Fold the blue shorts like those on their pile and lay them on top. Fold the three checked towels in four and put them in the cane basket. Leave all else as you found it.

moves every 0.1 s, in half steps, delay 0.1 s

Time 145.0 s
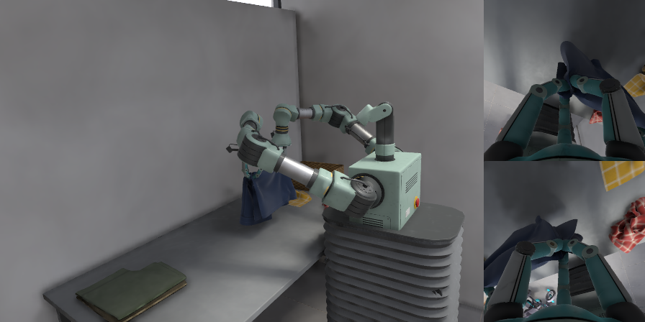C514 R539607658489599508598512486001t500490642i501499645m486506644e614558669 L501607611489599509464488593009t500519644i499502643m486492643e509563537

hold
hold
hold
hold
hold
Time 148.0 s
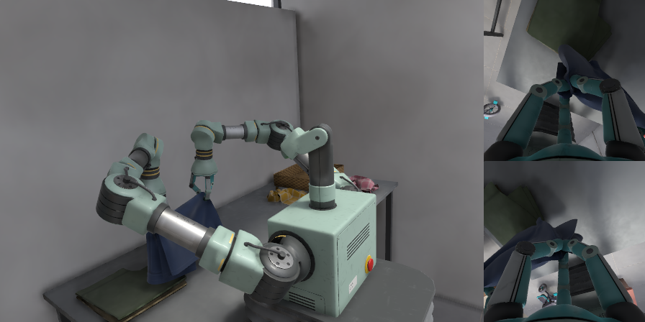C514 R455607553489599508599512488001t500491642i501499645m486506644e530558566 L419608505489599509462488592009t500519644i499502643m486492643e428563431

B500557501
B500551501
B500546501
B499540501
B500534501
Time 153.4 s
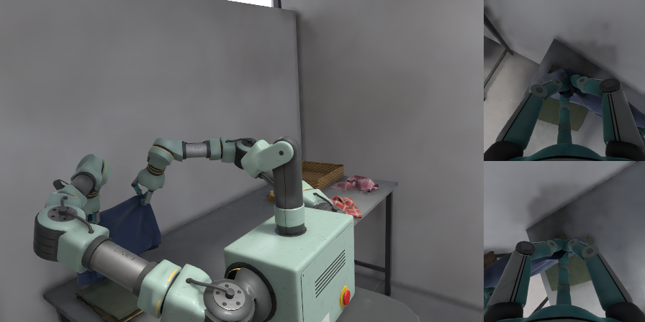C514 R402603556448575541582558499001t500490642i501499645m486506644e503567541 L365603509448574541481442579009t500519644i499502643m486493643e406573416

R466506535514500516500 L464504534514500516500
R467506534513500517500 L465506533515500517500
R469506530513500517500 L469508530514500516500
R470508529511500516500 L471508527512500515500
R476506523510500514500 L478506524510500514500
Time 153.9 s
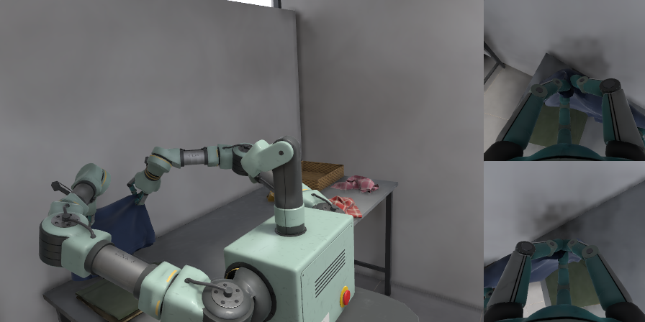C514 R395604563440564548575566504001t500490642i501499645m486505644e501573542 L357605516440565548487434574009t500519644i499503643m486493643e406578420

R481506519508500510500 L481504519509500513500
R484502514506500509500 L486504515
R489502510506500506500 L491502511505500508500
R494500506504500505500
Rm535482471
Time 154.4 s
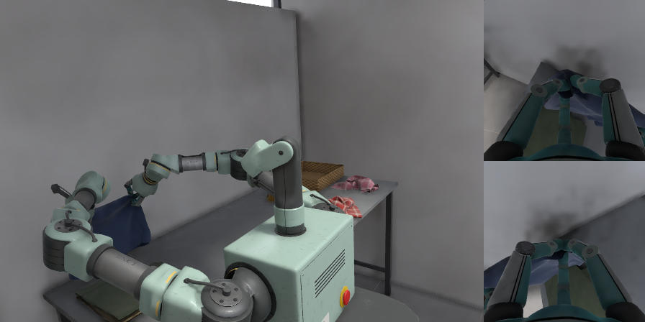C514 R390606567437558551571570508001t500490642i501499645m486505643e499576542 L353606520436558550492430571009t500519644i499503643m486493643e405581422

hold
L502496497
hold
hold
hold
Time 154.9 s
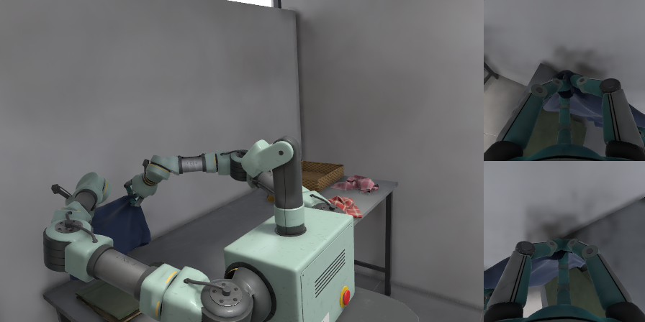C514 R390606568436557551570571508001t500490642i501499645m486505643e499576542 L353606521436557551492429570009t500519644i499503643m486493643e405582422

hold
hold
L504494498
hold
hold
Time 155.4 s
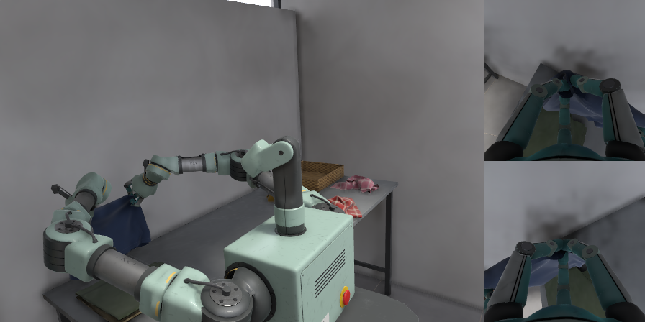C514 R390606568436557551570571508001t500490642i501499645m486505643e499576542 L353606520436557551492429570009t500519644i499503643m486493643e405581422

L504496498
hold
hold
hold
hold
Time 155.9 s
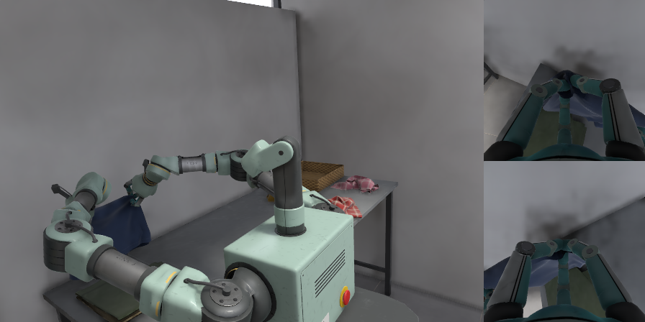C514 R390606568436557551570571508001t500490642i501499645m486505643e499576542 L353606520436557551492429570009t500519644i499503643m486493643e405581422

hold
hold
hold
hold
hold
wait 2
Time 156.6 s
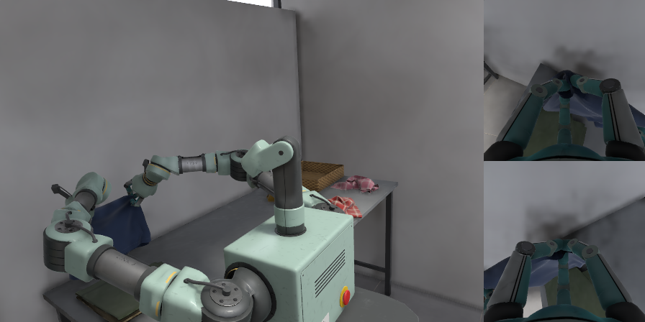C514 R390606568436557551570571508001t500490642i501499645m486505643e499576542 L353606520436557551492429570009t500519644i499503643m486493643e405581422

hold
hold
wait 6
R504500498 L504500498
R504504498 L504502498
R504508498 L505508496
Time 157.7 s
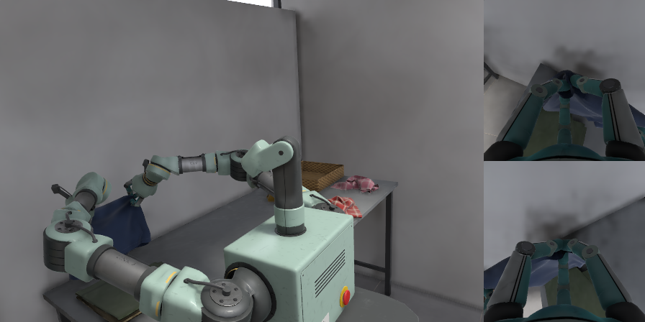C514 R390606568436557551570571508001t500490642i501499645m486505643e499576542 L353606520436557551492429570009t500519644i499503643m486493643e405582422

R507512497 L505512496
R507516497 L505518496
R508522495 L505522496
R508526495 L506526494502502501500
R508530495 L508528495
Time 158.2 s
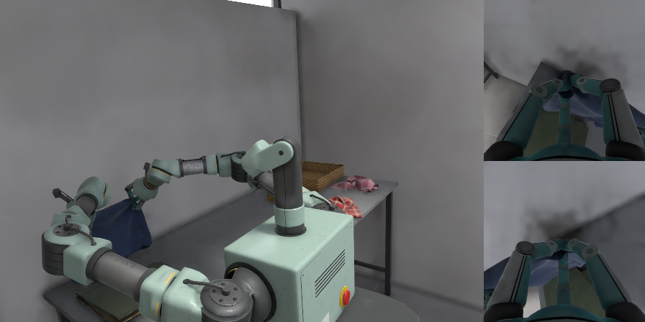C514 R391610567436557551570571508001t500490642i501499645m486505643e499578543 L353610520436557551492429570009t500519644i499503643m486493643e404584421

R508532495 L509532494
R508534495 L509534494
R508536495 L507536493
R509536494 L506534494
R507536493 L508536495
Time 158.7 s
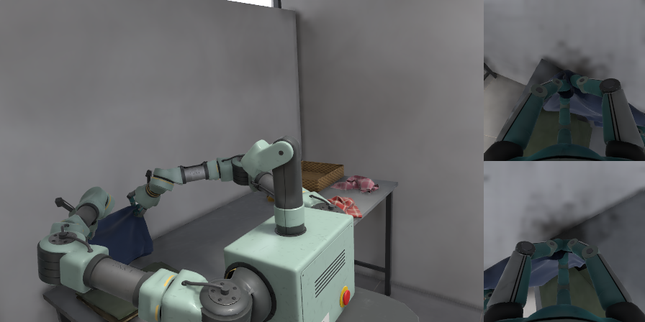C514 R392618567436557551570571508001t500490642i501499645m486505643e500582545 L354618519436557552493429570009t500519644i499503643m486493643e403588419

R510532492 L509534494
R511532490 L513532491
R515530491 L515530488
R517528487 L518528486
R521526485 L521526482
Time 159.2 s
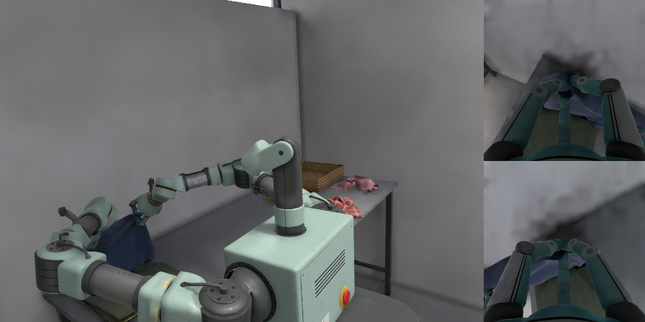C514 R394625565436557551570571508001t500490642i501499645m486505643e501585547 L356625518436557552493429570009t500519644i499503643m486493643e401591417

R524522480 L523522482
R527520479 L524520480
R528518478 L527518479
R530516479 L528516478
R528514478 L531514477
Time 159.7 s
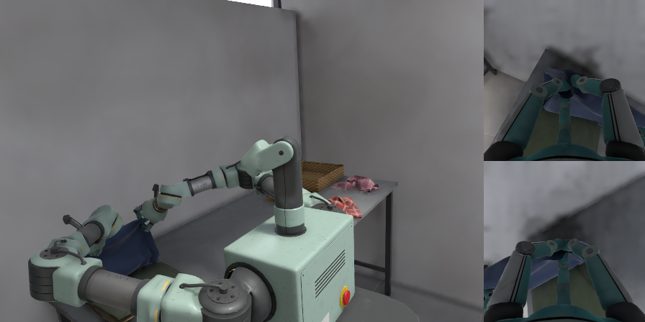C514 R398630561436557551570571508001t500490642i501499645m486505643e504586549 L361630514436557552493429570009t500519644i499503643m486493643e400593413

R528512478 L529512476
R529512476 L529512476
R529514476 L529514476
R528514478 L528514478499500497500
R527516479498500499500 L528516478
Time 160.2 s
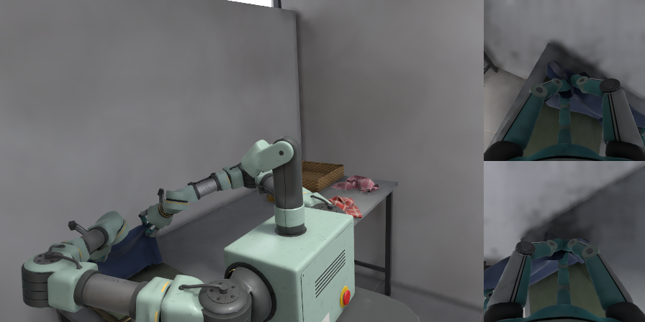C514 R404633557436557551570571508001t500490642i501499645m486505643e507586551 L366633510436557552493429570009t500519644i499503643m486493643e399594409

R526516481 L524514480
R525514483 L523514482498500499500
R521512485 L518512486
R517510487499500497500 L517508487
R514508490 L514506490
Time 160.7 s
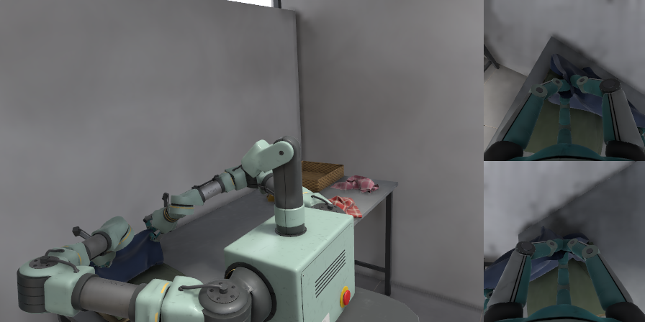C514 R408637554436558551570571507001t500490642i501499645m486505643e509587552 L370636507437558551492429570009t500519644i499503643m486493643e398595407

R510504492 L510504492
hold
L505498496
L504496498
hold
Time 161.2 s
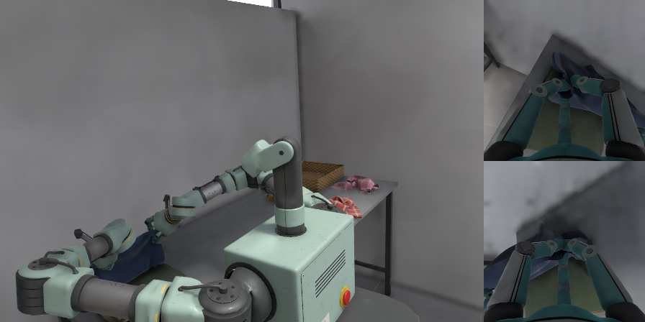C514 R409638553437559550571570507001t500490642i501499645m486505643e509587552 L372637506437558551492429570009t500519644i499503643m486493643e398595406

hold
R505498496 L504498498
R506500494 L508500495498500499500
R510504492 L510504492
R514506490 L514506490498498499500
R516510486498500499500 L515508488498498499500
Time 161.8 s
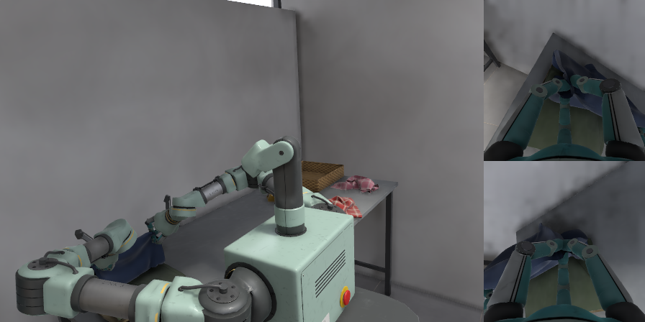C514 R410638552437559551571570507001t500490642i501499645m486505643e509587552 L373638505437559551491430571009t500519644i499503643m486493643e398595406

R518512486 L518512486
R520514484 L521514485499500497500
R523516482498500499500 L522518483498500496500
R524518480497500498500 L523518482
R524520480 L524520480497498498500
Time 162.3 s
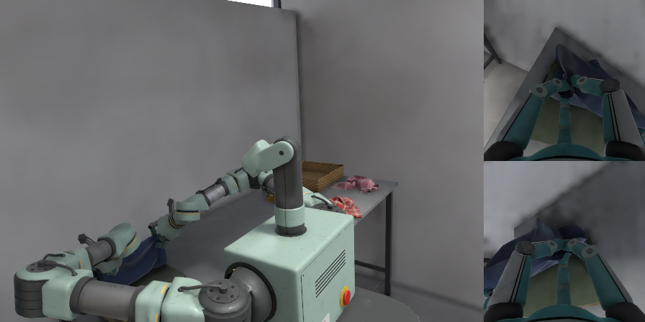C514 R414642549437560550572569507001t500490642i501499645m486505643e510588553 L376642502438561550490431572009t500519644i499503643m486493643e397596405

R523522482498500496500e502502501 L524520480497498498500
R523522482498498496500 L524522480498498496500
R523522482498500496500 L523522482496500495500
R524522480496500495500 L523522482
R523522482 L523522482496500495500
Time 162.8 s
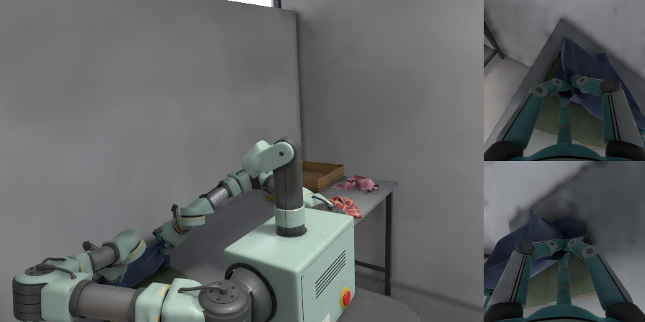C514 R418647545439563548573568505001t500490642i501499645m486505644e511589554 L381647498439563548488433573009t500519644i499503643m486493643e397597404

R523524482496500495500 L523524482
R522524483 L523524482496500495500e501506503
R522524483496500495500 L522524483e501504503
R522524483 L522524483496500495500e501498503
R522524483498500496500 L522524483e501498503
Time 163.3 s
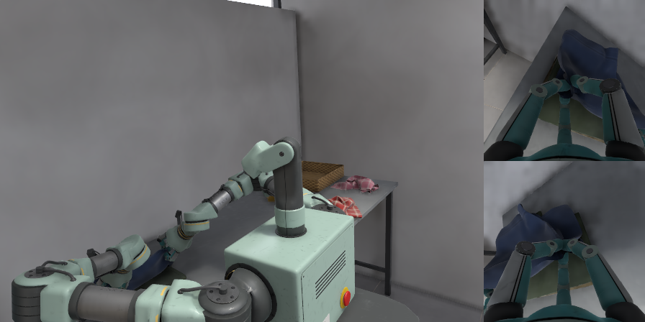C514 R422652542441566547575565504001t500490642i501499645m486505644e511590554 L385652495441566546486435575009t500519644i499503643m486493643e397598403

R522526483498500496500 L521524482498500496500e501498503
R521526482498500496500 L522526483497500498500e501496506
R520526484498500496500 L521526485497500498500e502494508
R520526484498500496500e494506499 L521526485497500498500e502490508
R520526484e493498496 L520526484498500496500e500488507
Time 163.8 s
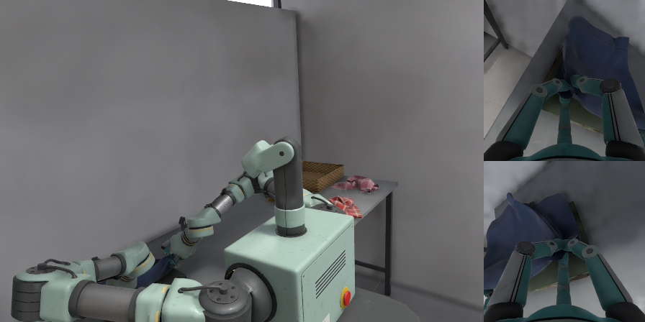C514 R426658539442568545577564503001t500490642i501499645m486505644e511593554 L389658492443568545484437576009t500519644i499503643m486493643e397597404

R520526484497500498500e490492494 L520526484498500496500e504488509
R520528484497500498500e488492493 L518526486498500496500e504490512
R518528486498500496500e488492493 L518526486498500496500e504490512
R516526489498500496500e488496493 L515524488e503492511
R514524490498500496500e490498494 L514524490497500498500e501496513
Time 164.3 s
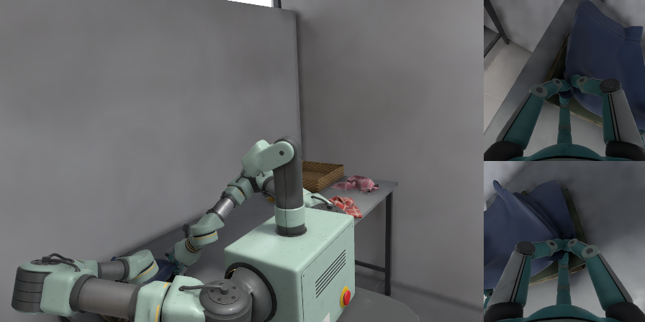C514 R430664536444570544578562502001t500490642i501499645m486505644e509591553 L392664489444571544483438577009t500519644i499503643m486493643e398594405

R511520490e492500495 L511522490497500498500e501500513
R510518492e492502495 L510518492e501502510
R508512495498500499500e493502496 L507514493e500502504
R507510497 L508510495499500497500e501500506
Le501500506
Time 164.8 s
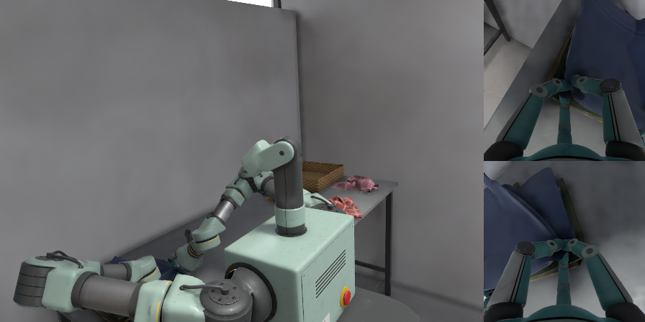C514 R431668535445571543579561501001t500490642i501499645m486505644e507590552 L394667488445572543482439578009t500519644i499503642m486493643e398593407

hold
hold
hold
R501496498t500523484i466482462m534483471 L502502497t500474484i469516467m532517474
R503494499499500497500t500510492i480490479m523489484 L502500497t500485492i483508483m521511486
R503492499t500484503i510507499m496505500 L500496496t500509501i514490502m495496501
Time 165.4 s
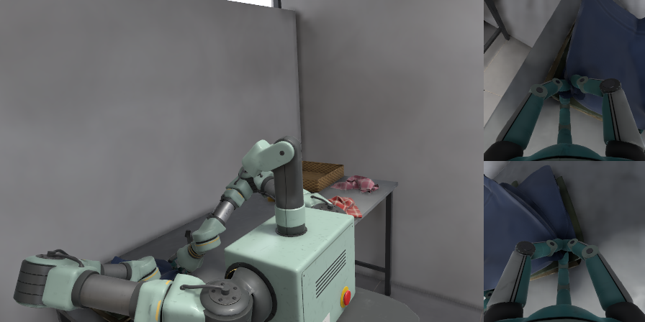C514 R431668535445572543579561500002t500490642i501499645m486505644e507590552 L394668488446572543482440578009t500519644i499503643m486493643e398593407

R506488499499500497500t500469504i532520502m475517503 L500492496496500500500t500527503i536477505m475484504
R506486499499500497500t500462504i540526502m470520503 L501488494t500530503i543472504m470482504
R506484499499500497500i534521502m472517502 L501486494i535478501m468481502
R507490500498500496500t500490500i517510500m477515501 L503492492497500498500t500507500i516490499m472482501
R506492501498500496500i505503500m481513500 L500494493i503498500m476483500
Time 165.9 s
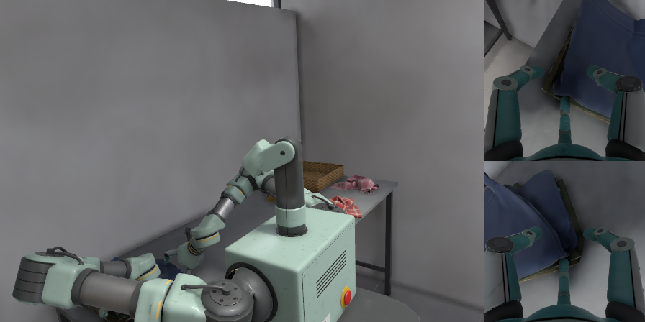C514 R432666535446573543580559500077t500451646i541524646m463520645e508588552 L394666487446573542482441579082t500549647i543475646m458477646e398591406

R506492501498500496500m484512500 L499490494t500499500m487491499
R510492499m485512500 L500486493499500497500m505503500
R511492497499500497500 L503484492m511507501
R510488499499500497500m500501501 L504486490498500496500
R510486499m509494501 L503486492m506504501
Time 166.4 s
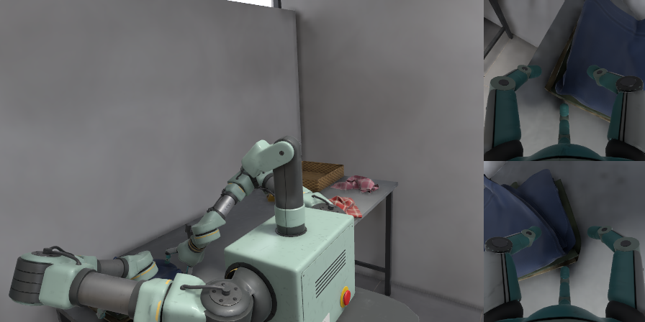C514 R433664535448574542582558499089t500452646i542524647m448531646e510586552 L394664486448575541480442579083t500548647i542476647m456474646e398589404

R509488501498500496500m510493501 L503488492
R507490500m507495500 L503490492498500499500
R507492500
R504492500 L502494497
R503494499
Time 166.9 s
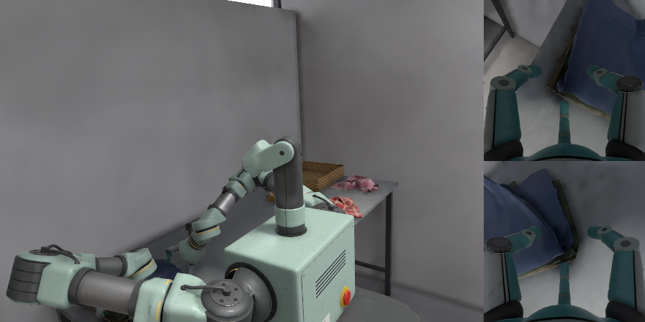C514 R435663535449576541583556499081t500452646i542524647m458525646e511585553 L394663484448576540480444580080t500548647i542476647m458476647e398588403

hold
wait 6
R507494497 L505494496
R511490493498500499500 L508490491498502499500
R518480490 L512480484499502497500
R521472485497500498500 L517472480498500496500
